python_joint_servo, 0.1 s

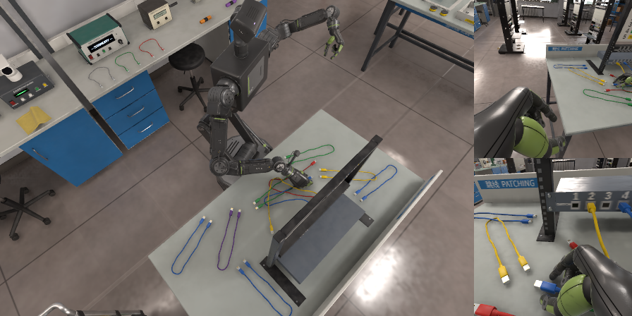R joints 25 47 -50 99 16 -38 98, 532 -192 14, 28 57 -77, 90 -44 0, 14, tips 16 27 124, 15 67 125, 6 44 74, -10 40 66, -21 39 59. L joints -20 63 51 103 111 -90 7, 333 422 287, -11 -63 -77, -99 17 1, 14, tips 15 -27 125, 15 -67 126, 6 -44 74, -10 -40 66, -22 -39 59. Torso joints 451. Base. Camera 588 -870 1322, -30 40 -87, 85 52 -6
right.servo_j([0.433, 0.821, -0.871, 1.733, 0.272, -0.666, 1.705])
right.gripper.move(0.014)
right.move_thumb(0.016, 0.027, 0.124)
right.move_index(0.015, 0.067, 0.125)
right.move_middle(0.006, 0.044, 0.074)
right.move_ring(-0.010, 0.040, 0.066)
right.move_little(-0.021, 0.039, 0.059)
left.servo_j([-0.346, 1.098, 0.893, 1.791, 1.938, -1.564, 0.114])
left.gripper.move(0.014)
left.move_thumb(0.015, -0.027, 0.125)
left.move_index(0.015, -0.067, 0.126)
left.move_middle(0.006, -0.044, 0.074)
left.move_ring(-0.010, -0.040, 0.066)
left.move_little(-0.022, -0.039, 0.059)
torso.move(0.451)
base.move(0.000, 0.000, 0.000)

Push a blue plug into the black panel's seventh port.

right.servo_j([0.434, 0.827, -0.871, 1.738, 0.280, -0.669, 1.701])
right.gripper.move(0.008)
right.move_thumb(0.014, 0.031, 0.124)
right.move_index(0.015, 0.063, 0.125)
left.move_index(0.015, -0.068, 0.126)
left.move_little(-0.021, -0.039, 0.059)
